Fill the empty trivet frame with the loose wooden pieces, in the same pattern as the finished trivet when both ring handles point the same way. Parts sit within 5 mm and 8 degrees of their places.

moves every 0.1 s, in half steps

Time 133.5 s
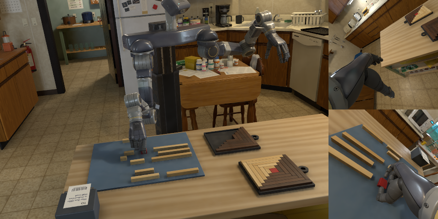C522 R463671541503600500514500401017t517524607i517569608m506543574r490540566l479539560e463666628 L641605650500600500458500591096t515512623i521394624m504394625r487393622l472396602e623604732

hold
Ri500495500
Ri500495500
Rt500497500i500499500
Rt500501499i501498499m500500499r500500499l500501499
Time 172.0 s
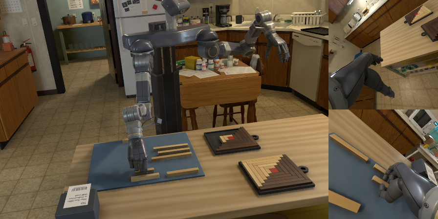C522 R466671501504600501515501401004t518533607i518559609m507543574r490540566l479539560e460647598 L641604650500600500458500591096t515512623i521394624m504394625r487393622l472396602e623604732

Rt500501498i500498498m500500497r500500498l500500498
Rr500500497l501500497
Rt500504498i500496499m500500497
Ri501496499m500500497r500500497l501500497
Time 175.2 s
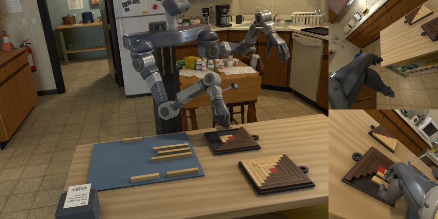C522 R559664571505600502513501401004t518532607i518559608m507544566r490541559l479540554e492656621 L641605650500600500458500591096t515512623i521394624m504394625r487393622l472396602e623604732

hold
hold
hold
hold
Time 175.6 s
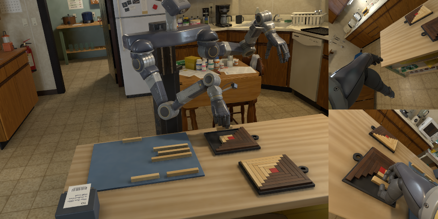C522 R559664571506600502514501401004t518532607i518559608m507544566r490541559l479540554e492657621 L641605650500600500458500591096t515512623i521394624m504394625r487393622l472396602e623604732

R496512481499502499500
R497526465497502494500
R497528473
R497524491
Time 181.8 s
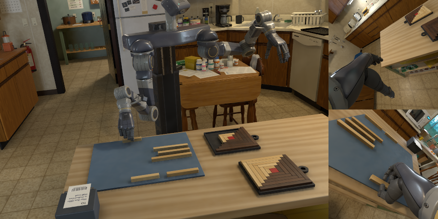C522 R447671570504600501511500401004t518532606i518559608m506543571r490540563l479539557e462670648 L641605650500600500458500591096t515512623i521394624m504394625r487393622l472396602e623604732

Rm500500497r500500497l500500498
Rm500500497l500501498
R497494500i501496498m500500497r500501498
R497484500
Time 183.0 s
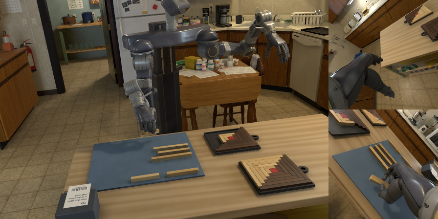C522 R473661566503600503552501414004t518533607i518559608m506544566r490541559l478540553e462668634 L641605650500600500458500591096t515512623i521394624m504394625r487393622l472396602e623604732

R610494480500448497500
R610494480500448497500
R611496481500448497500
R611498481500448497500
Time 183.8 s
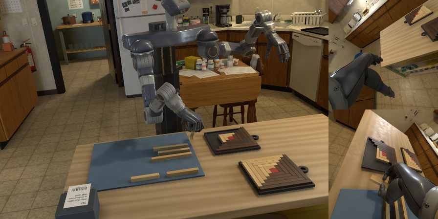C522 R524662558499600506598502479004t518533607i518559608m506544566r490541559l478540553e471658613 L641605650500600500458500591096t515512623i521394624m504394625r487393622l472396602e623604732

R603506481500452497500
R593508482500456497500
R571510488500466497500
R548510490500476497500
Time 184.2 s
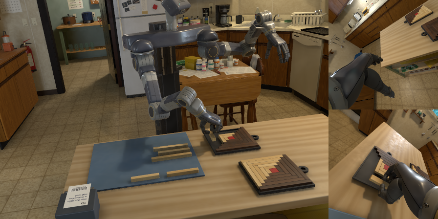C522 R541663555498600507600502507004t518533607i518559608m506544566r490541559l478540553e480649603 L641605650500600500458500591096t515512623i521394624m504394625r487393622l472396602e623604732

R523506495
R504500499
R497498500499500499500
hold
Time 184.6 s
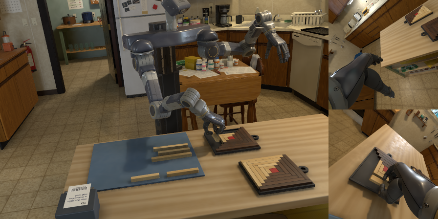C522 R544664555498600507599501513004t518533607i518559608m506544566r490541559l478540553e482647601 L641604650500600500458500591096t515512623i521394624m504394625r487393622l472396602e623604732

R500502500499500499500
R511512503497502497500
R522522506497504497500
R518524505499504499500
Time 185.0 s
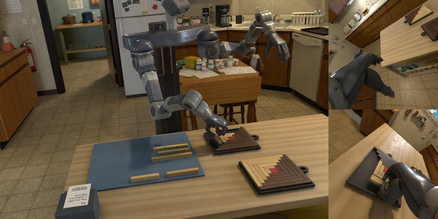C522 R548668555500600505599500511004t518533607i518559608m506544566r490541559l478540553e482648603 L641605650500600500458500591096t515512623i521394624m504394625r487393622l472396602e623604732

R507522502
R501516499
R503508497
R507502496
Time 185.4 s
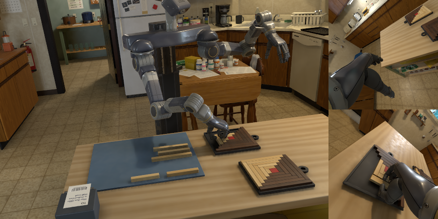C522 R549671555500600505599499511004t518533607i518559608m506544566r490541559l478540553e483649603 L641605650500600500458500591096t515512623i521394624m504394625r487393622l472396602e623604732

R506500497t500502499i500497499
R501500499t500501500i500499500
Rt500499500i500501500
Rt500498500i500503500
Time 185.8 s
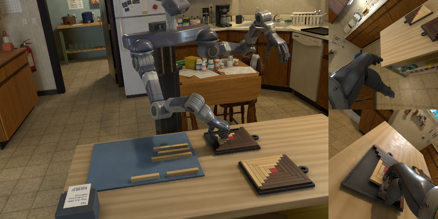C522 R550671554500600505599499510005t518532607i519559608m506544566r490541559l478540553e483648603 L641605650500600500458500591096t515512623i521394624m504394625r487393622l472396602e623604732

Rt500496501i500505500
Rt500497500
Ri499504501
Ri499503501
hold
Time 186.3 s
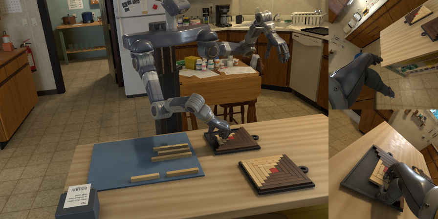C522 R550671554500600505599499511011t518529607i518564608m506544566r490541559l478540553e483648603 L641605650500600500458500591096t515512623i521394624m504394625r487393622l472396602e623604732

hold
R497490500
R493480498499502501500
R478478485500510500500i500501500m500500502r500500502l500500502
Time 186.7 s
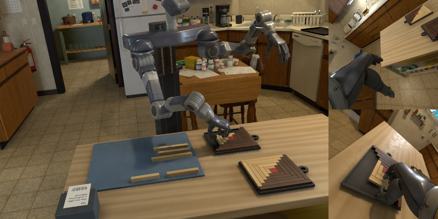C522 R549668553500600505600500509011t518529607i518565609m506544567r490541559l478540554e483647603 L641605650500600500458500591096t515512623i521394624m504394625r487393622l472396602e623604732

R456482470500522500500m500499505r500498503l500499504
R428484449500536500500i500500499m500500505r500498503
R409484434500546500500m500500505r500499503l501499503
R402484427500550500500m500500503l501499502
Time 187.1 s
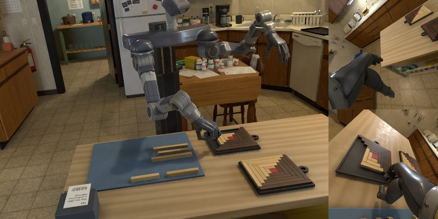C522 R533665541501600505598500480011t518528607i518565608m506544572r490539563l479539558e478649602 L641604650500600500458500591096t515512623i521394624m504394625r487393622l472396602e623604732

R402488427500550500500r500500502l500500502
R402490430500552500500m500500501r500500502l500500501
R402492430499550501500m500500501l500500501
R402494427499550501500r500501501
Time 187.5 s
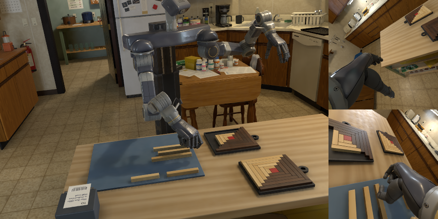C522 R512663524503600504583500444011t518528607i518565608m506544574r490539565l478539559e471648600 L641605650500600500458500591096t515512623i521394624m504394625r487393622l472396602e623604732

R402496427500550500500r500501501
R404496429499550501500
R404498429499550501500
R402500427497552500500
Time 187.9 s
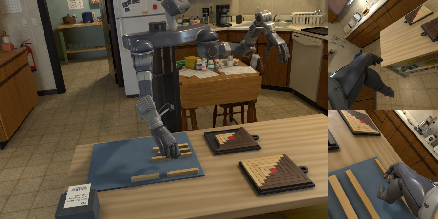C522 R491663507504600503555500416011t518528607i518565608m506544574r490540566l479539560e466645596 L641605650500600500458500591096t515512623i521394624m504394625r487393622l472396602e623604732

R402504430497550500500
R409506434499546501500i500499500
R420506440499544501500
R438508454499534501500
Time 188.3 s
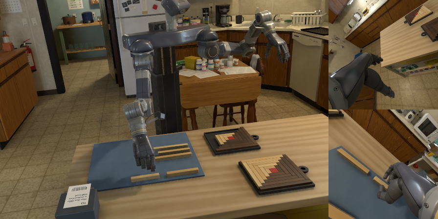C522 R472664493505600501523500403011t518528607i518565608m506544574r490540566l479539560e462639591 L640604650500600500458500591096t515512623i521394624m504394625r487393622l472396602e623604732

R456508467499524501500
R477504484499512501500
hold
hold
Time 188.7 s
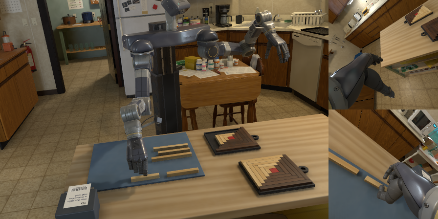C522 R468665490505600500515500401011t518528607i518565608m506544574r490540566l479539560e460636589 L640604650500600500458500591096t515512623i521394624m504394625r487393622l472396602e623604732

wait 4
R500500503
hold
hold
hold
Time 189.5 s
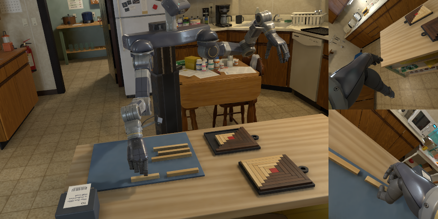C522 R468665490504600500515500401011t518528607i518565608m506544574r490540566l479539560e461636589 L640604650500600500458500591096t515512623i521394624m504394625r487393622l472396602e623604732

R498512504
R498524507501502499500
R498526504
R499518501
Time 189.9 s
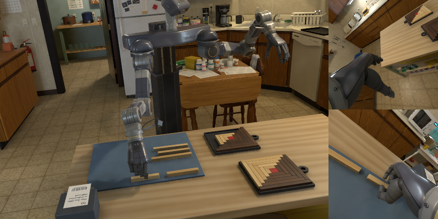C522 R468669490505600501515500401011t518528607i518565608m506544574r490540566l479539560e461638590 L640604650500600500458500591096t515512623i521394624m504394625r487393622l472396602e623604732

R500512503
hold
R499500501
Rt499504499i500496500
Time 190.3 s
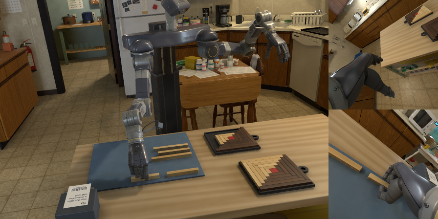C522 R468671490505600501515500401011t518528607i518565608m506544574r490540566l479539560e461638591 L640604650500600500458500591096t515512623i521394624m504394625r487393622l472396602e623604732

Rt499505499i500495500
Rt500505500
Ri500495500
Ri500495500
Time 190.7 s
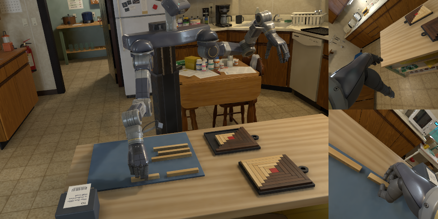C522 R468671490505600501515500401004t517533607i518560608m506544574r490540566l479539560e461638591 L640604650500600500458500591096t515512623i521394624m504394625r487393622l472396602e623604732

Rt500498499i500499499
Rt500501498i500498498m500500498r500500498l500500498
Rm500500497r500500497l501500497
Rt500503499i500497499m500500497
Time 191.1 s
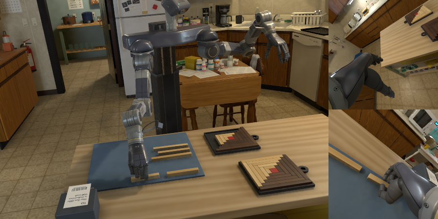C522 R468671490505600501515500401004t517532606i518559608m506544573r490540564l479539558e461638591 L640604650500600500458500591096t515512623i521394624m504394625r487393622l472396602e623604732

Rm500500497r500500497l501501497
Rm500500497r500500497
Rm500500497
Ri501496498m500500497r500501498l500501498
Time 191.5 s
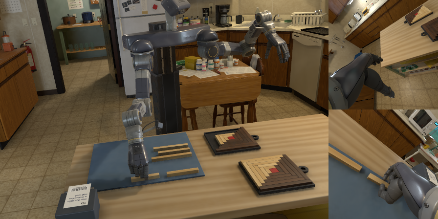C522 R468671490505600501515500401004t517533607i518559608m506544569r490540561l479540555e461638591 L641604650500600500458500591096t515512623i521394624m504394625r487393622l472396602e623604732

hold
hold
R499492501
R499484501
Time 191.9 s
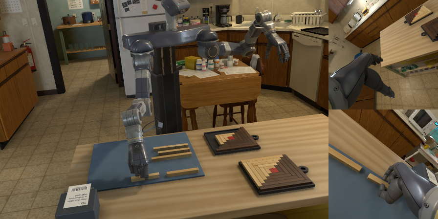C522 R468670490505600501515500401004t518533607i518559608m506544567r490541560l479541554e461638591 L640604650500600500458500591096t515512623i521394624m504394625r487393622l472396602e623604732

R499472501
R503464506r499501499
R519470521
R540480540
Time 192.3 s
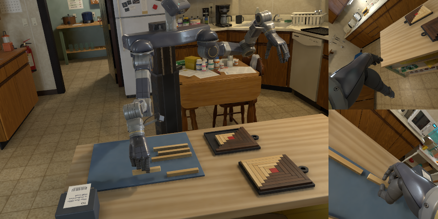C522 R471664493505600501514500401004t518533607i518559608m506544567r490542559l479541554e461638591 L640604650500600500458500591096t515512623i521394624m504394625r487393622l472396602e623604732

R566486562
R586486578
R593488585
R594490587
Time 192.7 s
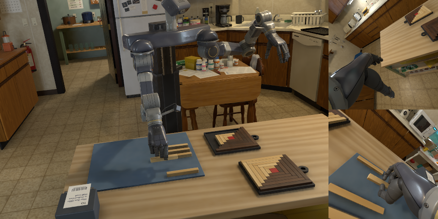C522 R490661510505600500514499401004t518533607i518559608m506544567r490542559l479541554e468649600 L641605650500600500458500591096t515512623i521394624m504394625r487393622l472396602e623604732

R594494587e524532540
R593494588
R592496587501502499500
R593498585
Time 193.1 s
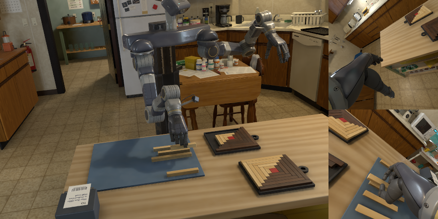C522 R510660530505600500513499401004t518533607i518559608m506544567r490542559l479541554e474656609 L641605650500600500458500591096t515512623i521394624m504394625r487393622l472396602e623604732

R594498587
R594500587
R593500585
R592502584501500499500
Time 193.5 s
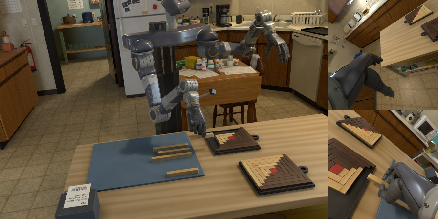C522 R532660549505600500513499401004t518533607i518559608m506544567r490542559l479541554e480659616 L641605650500600500458500591096t515512623i521394624m504394625r487393622l472396602e623604732

R590504585
R590506585
R585506580501500499500
R577506571
